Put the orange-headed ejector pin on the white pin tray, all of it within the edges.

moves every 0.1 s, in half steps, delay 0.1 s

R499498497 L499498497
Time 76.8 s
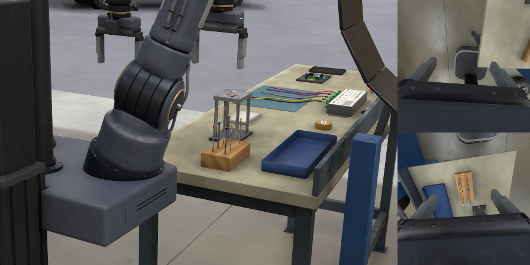C516 R512571645500600500412500547110e508492570 L447583699500600500588500453110e390496653

B500502498
B500506492
B500512483
B500518474
B500524466
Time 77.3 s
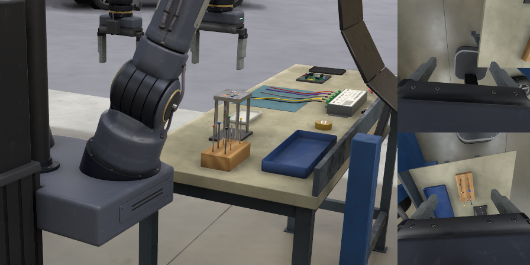C516 R512571644500600500413500550110e505492569 L449583699500600500587500451110e390496654

B500530458
B500535451
L497500501 B500541443
B501545437
B502549431
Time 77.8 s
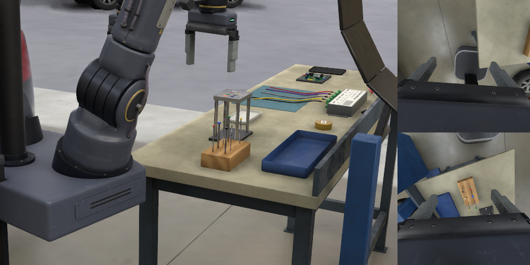C516 R507571637500600500423500564110e490492564 L454583702500600500577500437110e389496667

B502553426
B502557420
B502559417
B503561414
B503561413
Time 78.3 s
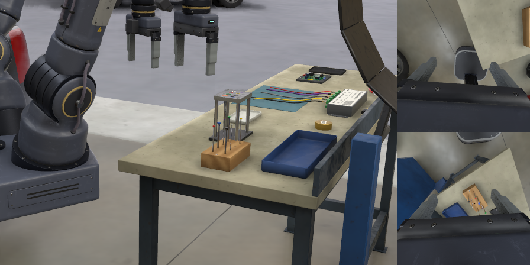C516 R497571628500600500443500582110e462492563 L464583705500600500557500418110e392496688

R500500500 B503563411
B503563411
B502561414
B503561414
B502559418
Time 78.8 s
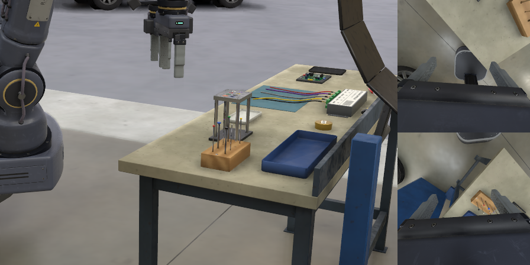C516 R484571621500600500471500596110e430492570 L476583705500600500529500404110e402496711

B502557420
B502555422
B502551429
B501547434
B501543440
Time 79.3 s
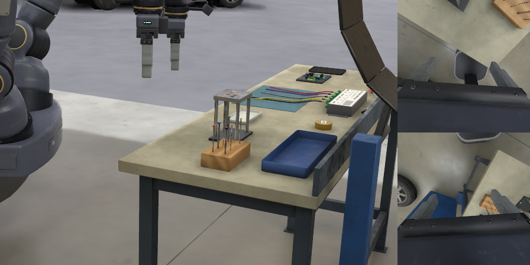C516 R471571619500600500498500600110e405492585 L486583702499600500502500400110e417496728

B501537448
B500533454
B500526463
B500520472
B500514479
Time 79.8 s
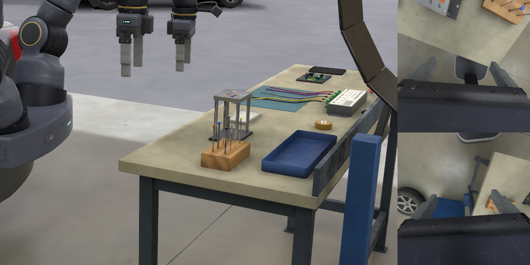C516 R463571620500600500514500599110e391492598 L491583699500600500486500401110e428496737

B500508488
hold
hold
hold
hold
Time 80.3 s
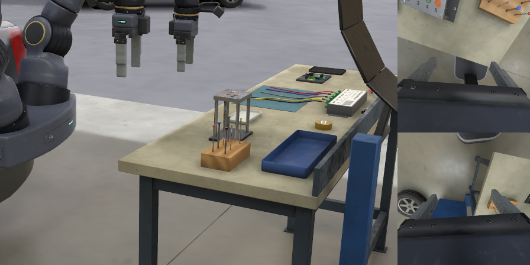C516 R462571620500600500517500598110e388492601 L492583698500600500483500401110e431496738

hold
R508504515505508503460 L504498506496504496460
R519510534511516505460 L510498512493510492460
R535516555515526510460 L518498518487516485460
R545520571521534512500 L524500523483520480500
R554528585524542514500 L529498532478526476460
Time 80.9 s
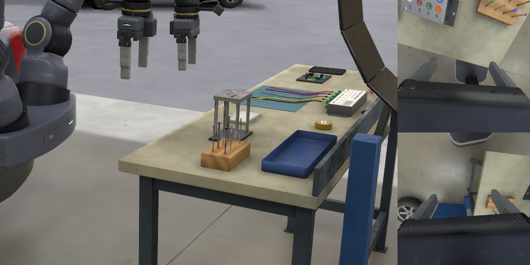C516 R465573626497600507527495596110e395493602 L494583700505600495477496403099e429495741

R558530591526544515460 L533500537477530475460
R559532592528544516460 L534500539476530472460
R564532592528544516460 L534502539476532472464
R563532589528544516460 L532500538476532472500
R564532592529546514471 L532502538476532472500
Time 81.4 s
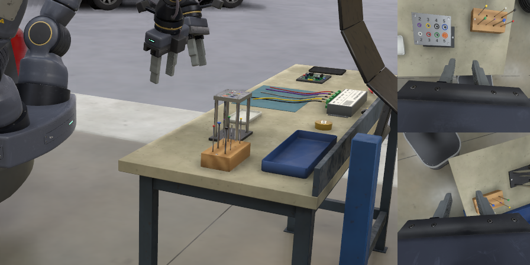C516 R481581648489594531562482576041e416500606 L503583709522593472451485414027e424495752

R563534589529546514500 L531502537476530472500
R562534587529546514500 L527504536476530472500
R561534584530548517500 L527506531476532472500
R558532580530548515500 L524506528476532472500
R556532577530548515500 L522506524474532471500
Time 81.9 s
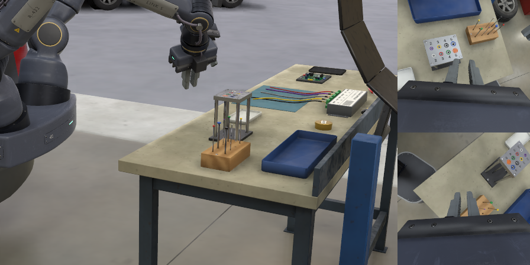C516 R497590671494582556589479540012e433511612 L511584718531578445427483434020e425501764

R551530568529548514500 L520506519474532471500
R548530562528548516500 L518508513476532472500
R543528557530548517500 L514510507476530472500
R537524547529546514500 L509510500477528475500
R529520537525542512500 L506508496480524477500
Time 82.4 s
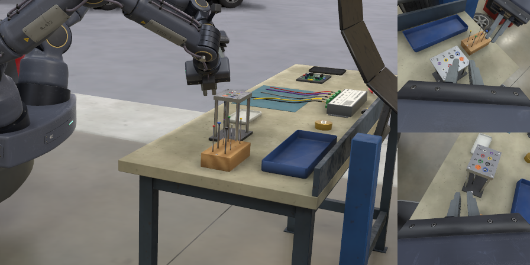C516 R511598689510566574599489496012e442522614 L517587723529555422409492460020e432515778

R521518530520532510500 L504508491486518484500
R513516522513520506500 L502510487492512489500
R505510512505510503500 L501508489496506496500
R500502504502504501500
hold
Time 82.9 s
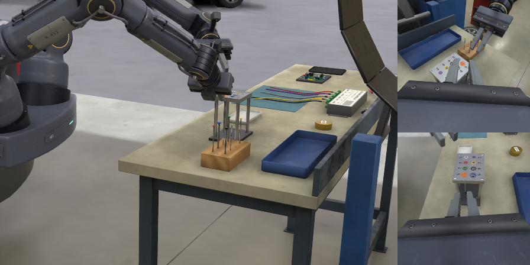C516 R516603696524556579596500471012e446528613 L519589721523542412403500474020e437525784

L496498498
hold
hold
R497496496 L497498496
R496496496 L496496496
hold
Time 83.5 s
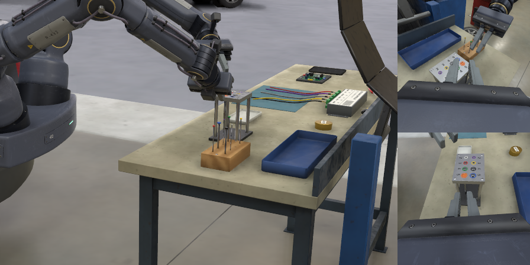C516 R516603696524556579596500471012e446528613 L518590721523542412403499474020e438525784

hold
hold
R503510508 L499506493
R505524516 L502514487
R511540528501500498500 L504522482
R513548533 L505526480501500498500
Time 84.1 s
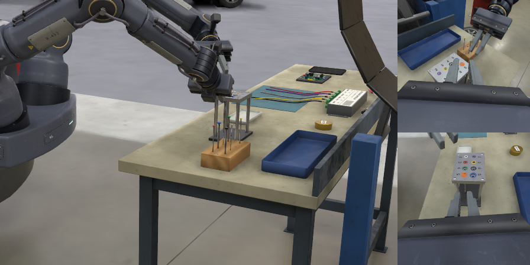C516 R517605698524556579596500471012e447529614 L519591720523542412403499474020e438526784

R512550535 L504528478
R512546535 L505528476
R509536531 L503524475
R507528526 L504520478
R505526522 L502516479
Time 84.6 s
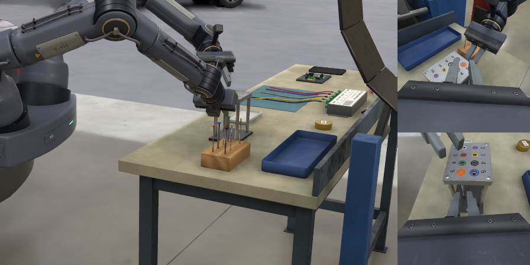C516 R520617706524556579596500471012e453540621 L521598715524542412403500474020e443531783

R505524518 L503512481
R502522514 L502508483
R501518512 L503504486
R499510506 L500502491
R499502502502500501500
